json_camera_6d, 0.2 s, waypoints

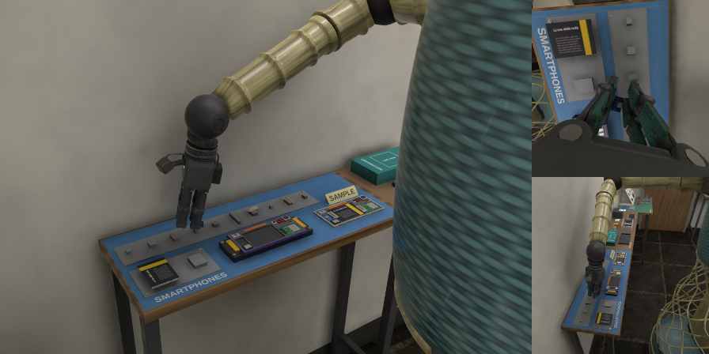R -165 85 1057, -22 88 43, -17 -47 87, 19. Camera 636, 2 -89 -46
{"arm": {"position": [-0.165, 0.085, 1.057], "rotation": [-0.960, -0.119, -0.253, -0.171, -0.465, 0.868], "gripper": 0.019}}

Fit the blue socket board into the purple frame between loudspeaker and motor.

{"arm": {"position": [-0.156, 0.088, 1.054], "rotation": [-0.926, -0.033, -0.377, -0.323, -0.450, 0.833], "gripper": 0.015}}
